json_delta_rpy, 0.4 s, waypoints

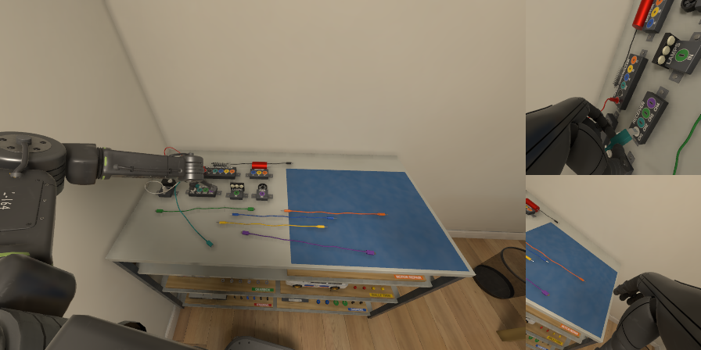R 344 -419 371, 1 0 -100, 100 1 1, 81, tips 13 -10 103, 18 89 104, 3 90 105, -11 90 102, -24 88 86. L 546 374 133, -11 44 -89, -99 -12 7, 3, tips 16 -27 91, 15 -48 92, 6 -38 52, -8 -37 47, -18 -36 42. Base. Head 13 46. Camera 131 17 681, 68 15 -72, 22 -98 0

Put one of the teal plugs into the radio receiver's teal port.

{"right": {"position": {"x": 0.2, "y": -0.5, "z": -0.2}, "thumb": {"thumb_x": 0.0, "thumb_y": 0.1, "thumb_z": 0.0}, "index": {"index_x": 0.0, "index_y": -0.1, "index_z": 0.0}, "ring": {"ring_x": 0.0, "ring_y": -0.1, "ring_z": 0.0}}, "left": {"position": {"x": 40.0, "y": 44.8, "z": -51.9}, "rotation": {"roll": 17.8, "pitch": -1.8, "yaw": 0.0}, "grip": 0.00, "thumb": {"thumb_x": 0.6, "thumb_y": -9.5, "thumb_z": -4.4}, "index": {"index_x": 1.9, "index_y": 9.4, "index_z": -5.4}, "middle": {"middle_x": 0.0, "middle_y": 0.0, "middle_z": -0.1}, "ring": {"ring_x": -0.1, "ring_y": -0.1, "ring_z": 0.0}, "little": {"little_x": 0.3, "little_y": -0.1, "little_z": -0.1}}, "base": {"forward": -0.1, "left": 0.0, "turn_left": 0.0}}
